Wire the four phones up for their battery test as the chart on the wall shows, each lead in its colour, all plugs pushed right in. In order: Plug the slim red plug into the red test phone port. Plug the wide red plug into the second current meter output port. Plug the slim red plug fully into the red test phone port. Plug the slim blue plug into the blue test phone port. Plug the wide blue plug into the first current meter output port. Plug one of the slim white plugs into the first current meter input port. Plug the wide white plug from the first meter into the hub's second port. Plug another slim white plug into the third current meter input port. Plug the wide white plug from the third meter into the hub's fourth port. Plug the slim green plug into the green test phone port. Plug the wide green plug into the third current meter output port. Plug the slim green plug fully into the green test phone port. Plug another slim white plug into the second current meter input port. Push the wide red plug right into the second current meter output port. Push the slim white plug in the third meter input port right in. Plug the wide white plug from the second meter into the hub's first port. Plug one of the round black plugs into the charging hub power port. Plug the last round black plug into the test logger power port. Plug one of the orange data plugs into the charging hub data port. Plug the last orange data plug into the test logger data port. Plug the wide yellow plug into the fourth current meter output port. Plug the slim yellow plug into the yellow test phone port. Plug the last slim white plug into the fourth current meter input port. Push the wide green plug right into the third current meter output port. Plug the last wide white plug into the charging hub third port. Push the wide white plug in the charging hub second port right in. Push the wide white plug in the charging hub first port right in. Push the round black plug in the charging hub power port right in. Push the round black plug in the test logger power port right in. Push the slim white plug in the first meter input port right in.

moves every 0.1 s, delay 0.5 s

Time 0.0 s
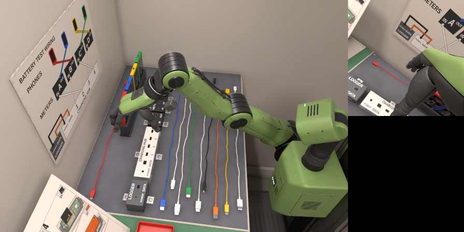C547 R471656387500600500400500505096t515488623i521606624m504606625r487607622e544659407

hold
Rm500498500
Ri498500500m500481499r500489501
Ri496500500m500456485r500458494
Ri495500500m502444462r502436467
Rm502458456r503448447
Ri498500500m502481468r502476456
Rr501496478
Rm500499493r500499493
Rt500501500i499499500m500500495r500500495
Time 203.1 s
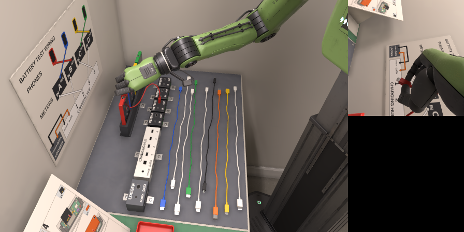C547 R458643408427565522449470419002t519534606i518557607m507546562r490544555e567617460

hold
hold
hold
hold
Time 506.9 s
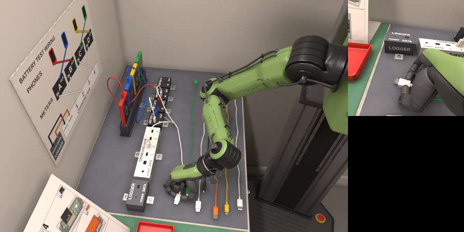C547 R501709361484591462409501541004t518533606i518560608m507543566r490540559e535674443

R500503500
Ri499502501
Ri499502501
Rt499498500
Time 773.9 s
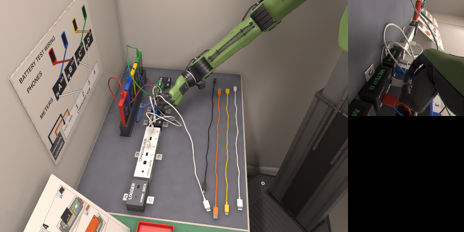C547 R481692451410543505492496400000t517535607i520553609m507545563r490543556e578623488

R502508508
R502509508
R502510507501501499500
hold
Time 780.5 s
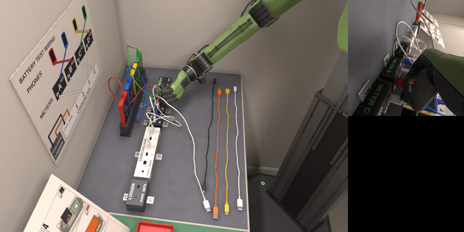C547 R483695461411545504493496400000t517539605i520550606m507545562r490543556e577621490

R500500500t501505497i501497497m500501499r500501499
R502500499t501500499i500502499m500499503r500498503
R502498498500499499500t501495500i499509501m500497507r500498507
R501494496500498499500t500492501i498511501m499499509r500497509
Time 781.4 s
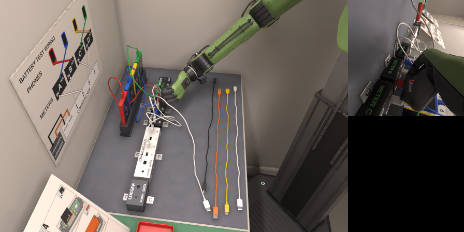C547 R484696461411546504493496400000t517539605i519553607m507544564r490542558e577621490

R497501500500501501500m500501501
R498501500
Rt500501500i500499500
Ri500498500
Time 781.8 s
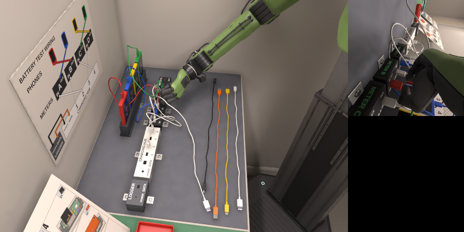C547 R483693459411546503495496400004t517533606i518561608m506543573r490541566e577619492

hold
Rt500501501i500498500
Rt500503501i500495500
Rt500504500
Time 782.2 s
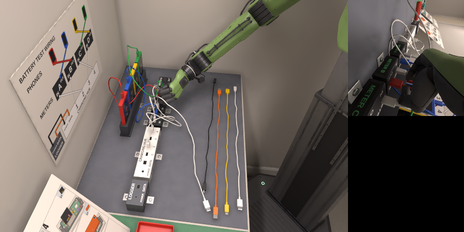C547 R482693459411545504494496400005t517533606i518562608m506543574r490540566e576620491

Ri501495500
Rt500498500i501495500
Rt500497500i501495500
Ri500495499
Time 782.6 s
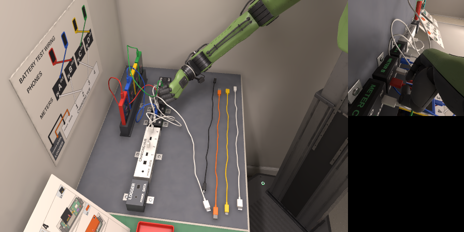C547 R481693459411545504494496400003t517534606i518561608m506543574r490540566e576620491

Rt500501499i500499499
Rt501506497i501496497m500500498r500500498
Rt501510495i501493495m500500497r500500497
Rt502511494i502491494m500500497
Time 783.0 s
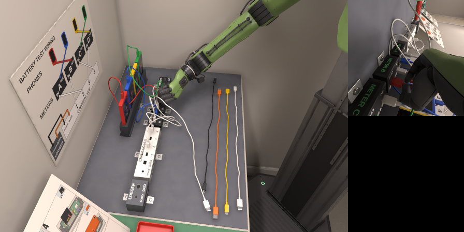C547 R481693460411545504494496400000t517536607i519555608m506543574r490540566e576620491

Rm500500497r500500497
Rt501511495m500500497r500500497
Rm500500497
Rm500500497r500501497
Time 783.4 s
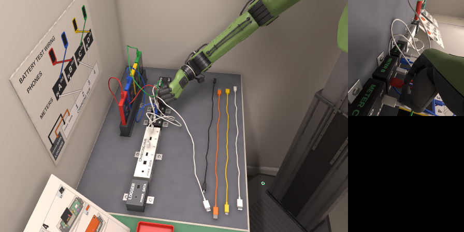C547 R481693460411545504494496400000t517536606i519552607m506544574r490540566e576620491

R500501499i502490494m500500497
R500502499
R500503500500501500500m500500497r500501497
R500504501
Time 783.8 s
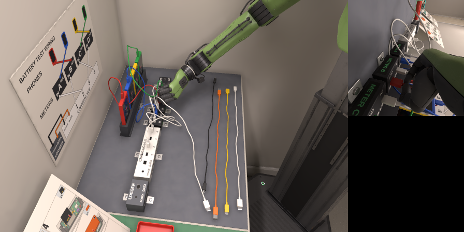C547 R481693460411545504494496400000t517536606i519552607m506544569r490541561e576620491

R500504502
R500505502t503510495m500501498r500501499
R501506503501501500500
R501507504
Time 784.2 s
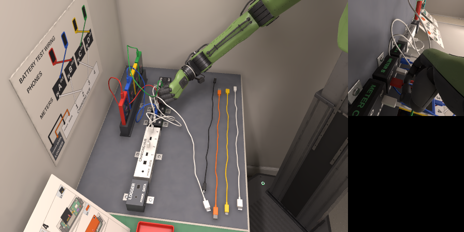C547 R481693459411545504493496400000t517537606i519552608m506544566r490542559e576620491

R502507504
R502508505
hold
hold
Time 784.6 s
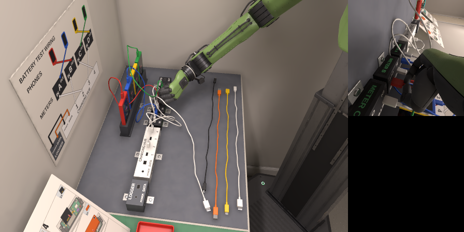C547 R481693459411545505493496400000t516537606i519552608m506544563r490543556e576621490

R500505503t502508496i501492495
R499503502500500499500t501503499i501497499
R499501502t500499500i500501500
R499499501t500498500i500502500
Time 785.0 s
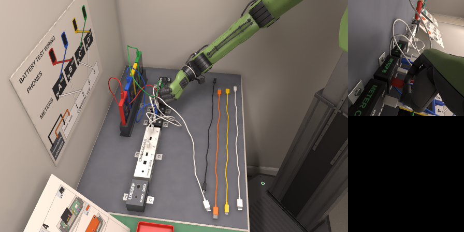C547 R481694460410544505493496400000t516537606i519552608m506545563r490543556e576621490

R502498500501499499500t500496500i500504500
R506497499500498499500t500495501i500505500
R511497501500497499500t500497500i499507500m500499503r500499502
R513498503500497498500t501500500i499505500m500499507r500498506
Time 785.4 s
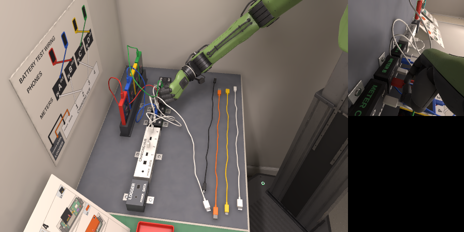C547 R481694460411545504493496400000t516537606i519552608m506545563r490543556e576621490

R510499510500497498500t501501500m500498507r500497507
R507500517m500499507r500498506
R503501521500498500500m500500505r500499504
R500500520r500500503
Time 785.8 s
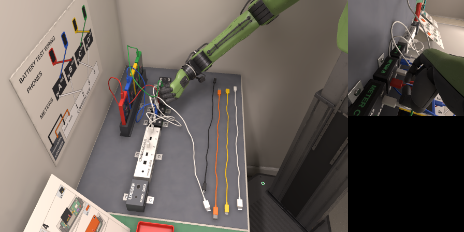C547 R483693460411546503495496400003t516533606i519557608m506545563r490543556e577619492

R499500513i500499500
hold
Rm500500501
hold
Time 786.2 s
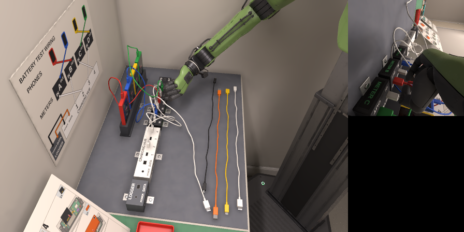C547 R487693465412548499499496400003t517533606i518561608m506543571r490540563e577616495

hold
R498500500500501500500
R495500499
R493501499500502501500
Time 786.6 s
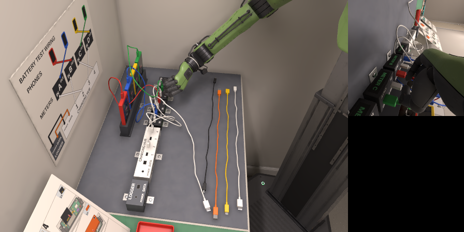C547 R487693469412548499499496400003t517533606i518560608m506543573r490540566e576615496

R492501500500502501500
R494501500500502501500
R496501501
Rt501500501
hold
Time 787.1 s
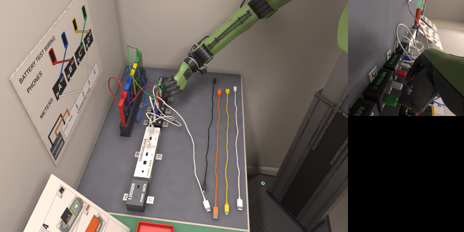C547 R486693469412548500498496400003t517533606i518560608m507543574r490540566e576615496

R499501500500500500500
hold
R500500500t501500500i500499500
Rt501505500i501495500
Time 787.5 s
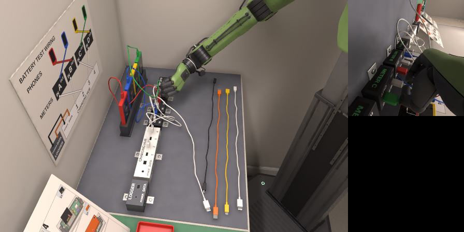C547 R483693469411547502496496400003t517533606i518560608m507543574r490540566e575617494

hold
Ri500495500
Ri500495500
Ri500495500
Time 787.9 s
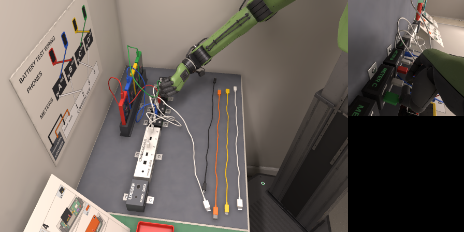C547 R483693469411546503495497400003t517533607i518560608m507543574r490540566e575617494

Rt500499500i500497499
Rt500501498i501496497m500500499
Rt501506495i502493494m500500497r500500497
Rt501510494i502490493
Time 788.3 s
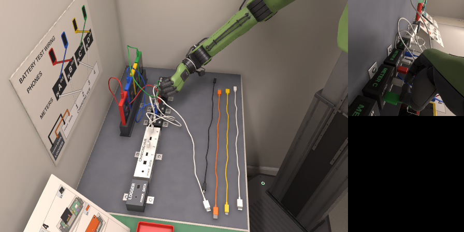C547 R483693470411546503495496400000t517537607i519555608m507543574r490540566e575617494

R500500500t500507497i501493496m500500497
Rt500506498i500494497m500500497r500500497
Rm500500497
R499501500m500500497r500500497
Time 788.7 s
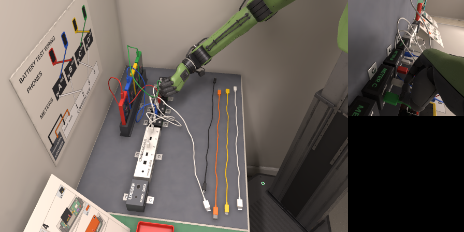C547 R483693469411546502495496400000t518537607i519553609m507543574r490540566e575617494

R499502500500501500500t501506497m500500497r500501497
R499502501i501493496m500500497
R500503502t501507496i501492495m500500497r500501497
R500504503t501508496i502491495m500500497r500501498
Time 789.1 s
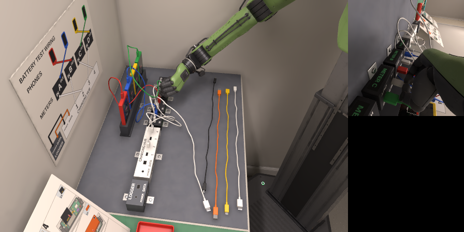C547 R483693469411546502495496400000t517537606i519553608m507543570r490540562e575617494

R501505504500501500500t501509495i502490494m500501498
R501506504t502510494i503489493r500501499
R501507505500501500500t502511494i503488493m500501499r500501499
Rm500501499
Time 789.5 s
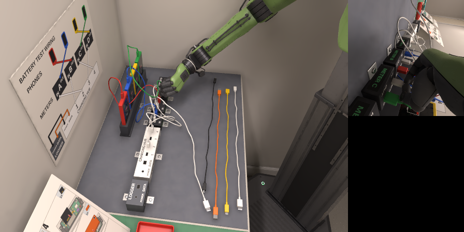C547 R483694469411546503495496400000t517537606i519553608m507543566r490541558e575618493

hold
hold
R501505503t502508496i502491495
R501504502501500499500t500502499i500497499
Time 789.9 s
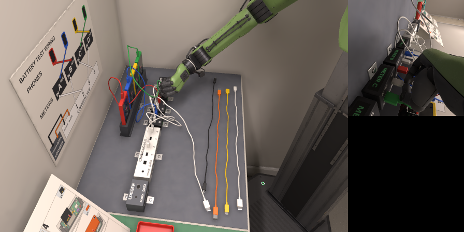C547 R483694469411545503494496400000t517537606i519553608m507544564r490542556e574618492

R500503501t500499500i500501500
R500501501500500499500t500497500i500502500
R502501500t500496500i499504500
R504500499500499499500
R508500499500498499500t500496501i499504501
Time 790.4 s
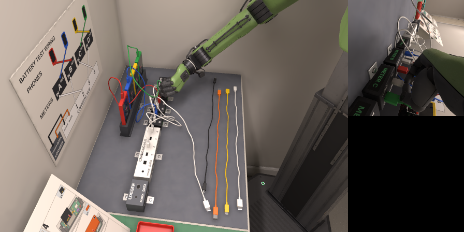C547 R483694469411545503494496400000t517537606i519553608m507545563r490543556e574618492

R512499499500497499500t500497501
R515498499499496499500t500499500i499503500m500499502r500499502
R516496499499495498500t501502500i500501500m500499507r500499505
R511497499i500501499m500498507r500497507
